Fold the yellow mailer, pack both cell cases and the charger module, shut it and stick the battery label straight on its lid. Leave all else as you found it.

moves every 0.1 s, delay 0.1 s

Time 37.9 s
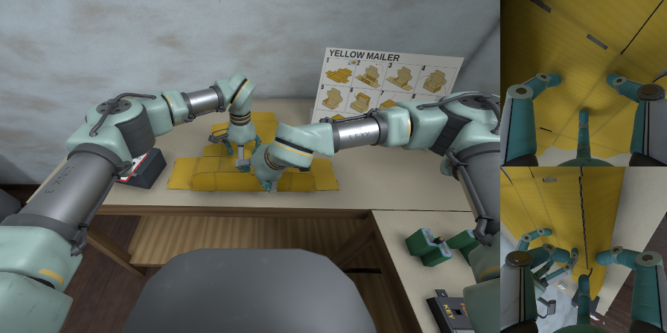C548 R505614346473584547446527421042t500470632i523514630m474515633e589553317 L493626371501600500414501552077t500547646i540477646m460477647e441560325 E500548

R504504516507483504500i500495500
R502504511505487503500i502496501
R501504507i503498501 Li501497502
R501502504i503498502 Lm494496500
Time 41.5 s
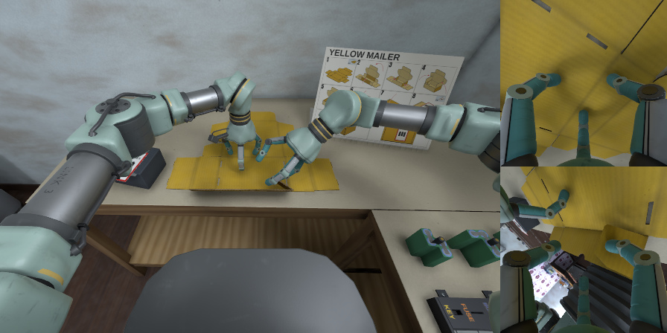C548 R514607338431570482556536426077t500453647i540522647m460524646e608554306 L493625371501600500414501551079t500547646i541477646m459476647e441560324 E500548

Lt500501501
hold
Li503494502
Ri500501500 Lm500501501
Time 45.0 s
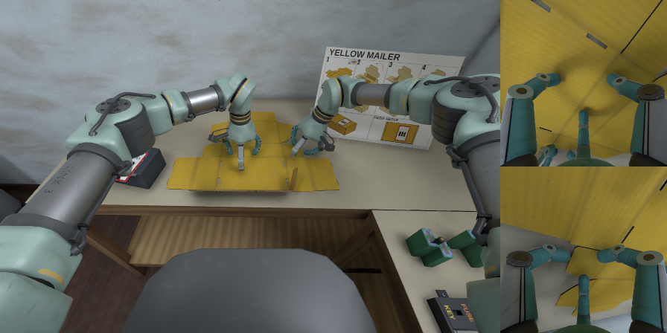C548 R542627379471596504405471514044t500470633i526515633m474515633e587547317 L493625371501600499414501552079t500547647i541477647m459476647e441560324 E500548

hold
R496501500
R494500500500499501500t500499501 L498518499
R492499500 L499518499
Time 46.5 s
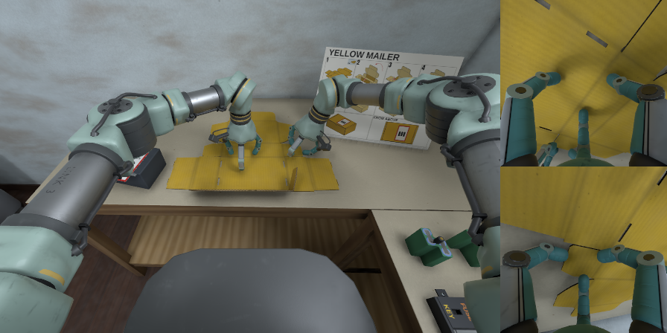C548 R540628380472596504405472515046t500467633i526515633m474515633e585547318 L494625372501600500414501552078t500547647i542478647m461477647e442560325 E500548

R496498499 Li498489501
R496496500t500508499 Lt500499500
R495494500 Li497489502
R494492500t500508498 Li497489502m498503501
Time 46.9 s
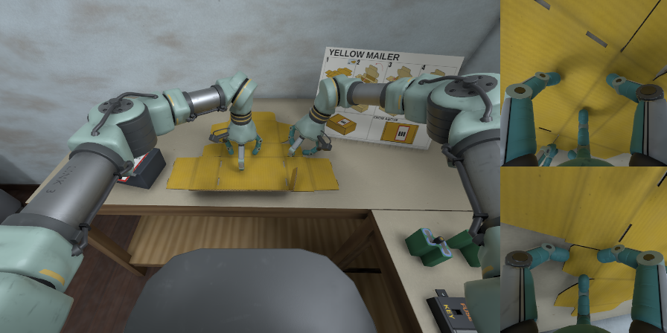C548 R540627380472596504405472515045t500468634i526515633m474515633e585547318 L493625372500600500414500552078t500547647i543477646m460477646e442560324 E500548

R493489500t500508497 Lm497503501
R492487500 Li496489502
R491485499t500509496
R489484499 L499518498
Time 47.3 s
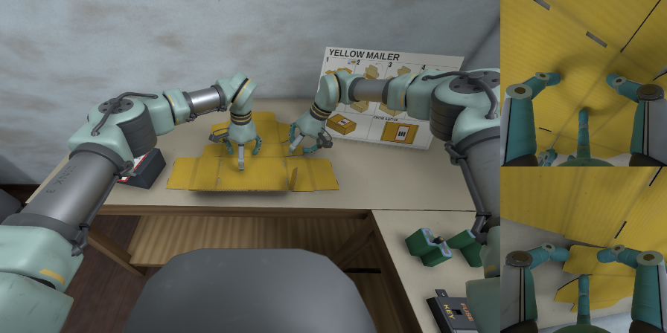C548 R540625380472596504405472515045t500468634i526515633m474515633e585545318 L493625372500600500415500552078t500547647i542477646m460477646e442560324 E500548

R487484499t500509496 Li495488502
R485484500t500509496 L498518498m497503501
R483485500t500508497
R481486500 L498518498m496503502
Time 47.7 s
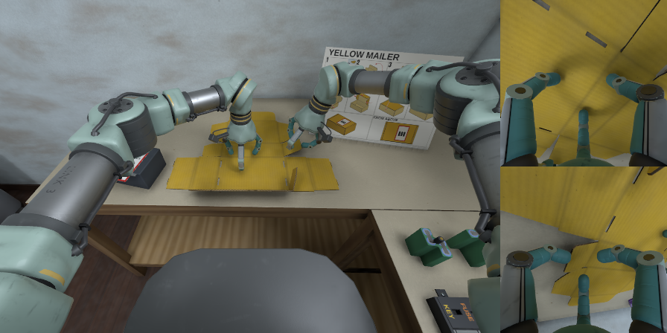C548 R538619380472596504405472515042t500473630i526515633m474515633e584542318 L493625372500600500415501552078t500547647i542477646m460477646e442560325 E500548

R482489500t500504500 L497518498i495489502
R485492500t500501502
R494497500t500498503 Lm497503501
R506503500t500496504 Lt500501500i496490501
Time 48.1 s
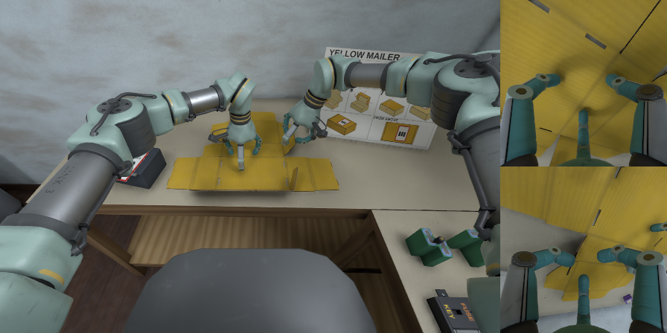C548 R534615380472596504405471515039t500478628i526515633m474515633e582539318 L493625372501600500415501552078t500546647i541476647m459476647e442560325 E500548

R517511500t500495504
R523519500t500494504
R523525500t500495503 Lt500502500m498504501
R520528500t500496502e508517499 Li496491501
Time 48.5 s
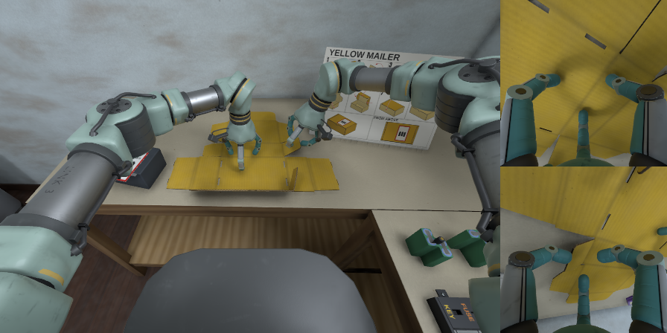C548 R538618380471596504405471515043t500472633i526515633m474515633e585541318 L493625371501600500415501552078t500546646i541475647m459476647e441560324 E500548

R515524500t500499500e505513499
Lm498505501
R503506500 Lt500503501
Li496492502
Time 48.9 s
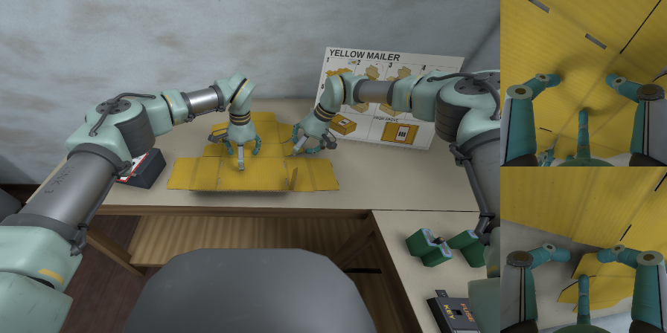C548 R543626379471596504405471515044t500470633i526515633m474515633e587545317 L493626371501600500415501552078t500546646i541475646m459476647e441560324 E500548

R500501500
hold
Lm499505501
hold
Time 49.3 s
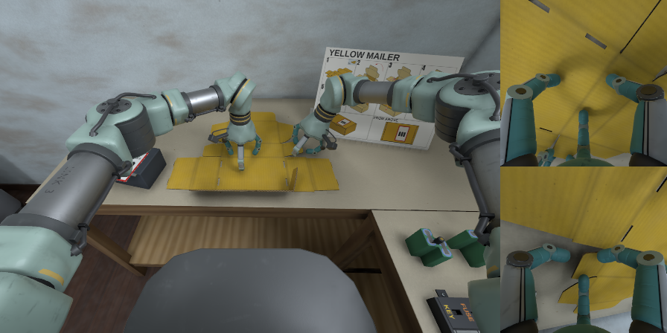C548 R543626379471596504405471515044t500470633i526515633m474515633e587545317 L493626371501600500415501552078t500546647i541476646m459476647e441560324 E500548

hold
R491500503501500503500 Lt500503501
R481501505501500506500 Li497492502
R476501505501500507500
R476500504 L498518499t500504500
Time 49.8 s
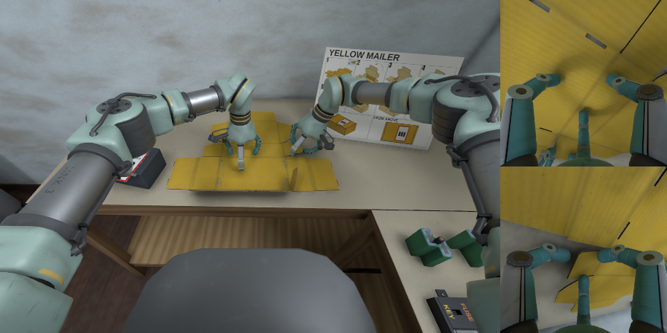C548 R540626380468594505407467514044t500470633i526515633m474515633e587546317 L493626371501600500415501552078t500546647i541476647m459476647e441560324 E500548

R481494502
R484486501 Li497492501
R485480500500500503500
R483477500501500505500 Lm499505500
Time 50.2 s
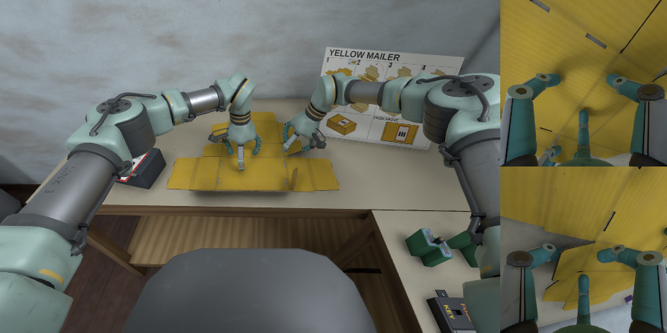C548 R534625381465594505408465514044t500470633i526515633m474515633e584547318 L493626371501600499415501552079t500547646i541476647m459476647e441560324 E500548

R479479500501500508500t500500499
R476482500502500510500 Li497493502
R474486500502500512500t500501499 Lm500505501
R473492500502500514500
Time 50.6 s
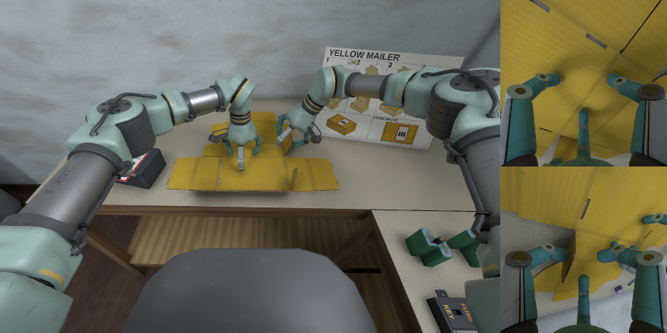C548 R527617381457590507411456514045t500469633i526515633m474515633e584545318 L493626371501600500415501552079t500547646i541476646m459476646e441560324 E500548

R473498500502500515500t500502499
R474503500502500515500
R478507500502500513500t500502499
R484508500501500511500
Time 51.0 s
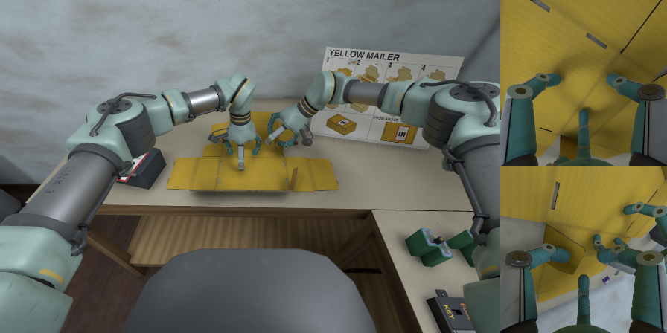C548 R518616381442581509420442512044t500470632i526515633m474515633e586549318 L493626371501600500415501552079t500547646i541476646m459476646e441560324 E500548

R503494499500499502500 Lt500502501
R525476497499498492500
R546467491498497484500t500500501
R559472484498496482500
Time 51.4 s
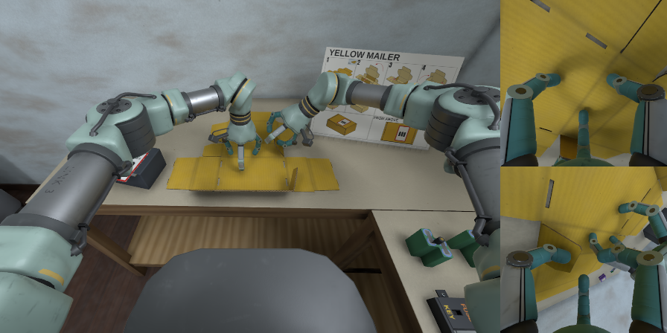C548 R518615381440579509421439511043t500471632i526515633m474515633e588551317 L493626371501600500415501552079t500547646i541476646m459476646e441560324 E500548

R565485477498495482500t500499501 Lm500506501
R567497473498495484500
R564508468498495486500
R561517464498495488500
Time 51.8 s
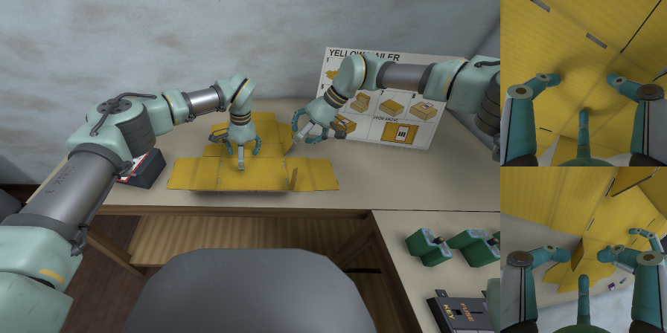C548 R541608373458591504410458507044t500470633i526515633m474515633e597539312 L493626371501600500415501552079t500547647i541476647m459476647e441560324 E500548

R556524463499495490500
R550528464499495491500
R536533474499496493500
R521537484 Lm501505501
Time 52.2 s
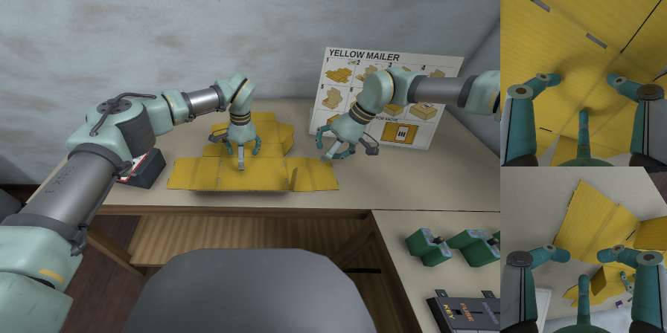C548 R560616360469595501405469503044t500470633i526515633m474515633e609537303 L493626371501600500415501552078t500547647i541477647m459477647e441560325 E500548

R508535493
R501527498e498511503
R499516500
hold
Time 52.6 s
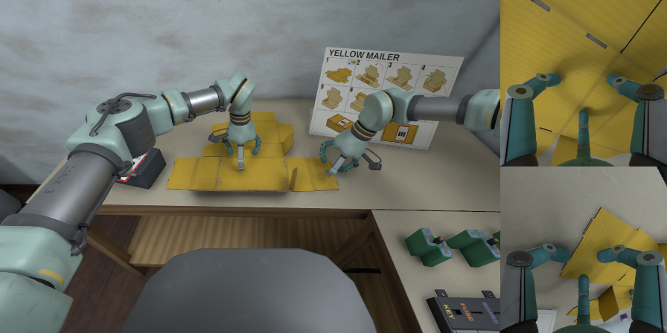C548 R564627357471596500404471502044t500470633i526515633m474515633e612542302 L493626371501600500415501552078t500547647i541476647m459476647e441560324 E500548

Lt500501500
Lm501505500
hold
hold
R497501501 L497517498
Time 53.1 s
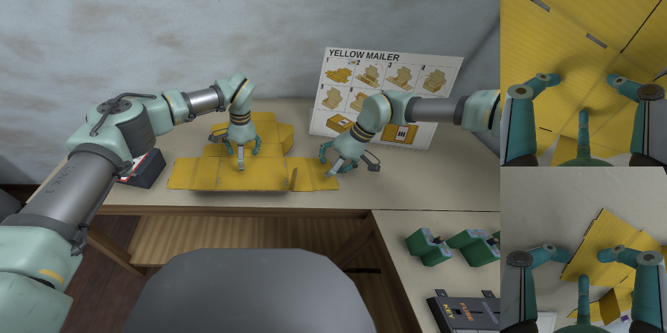C548 R564628358472596500404472502044t500470632i526515633m474515633e611542302 L493626372501600500415501552078t500547646i541476647m459477647e441560325 E500548

R494500501 L497517497
R492499501 L498517497
R490500500 L500517497
R491500500 L501518497t500501501m501503501
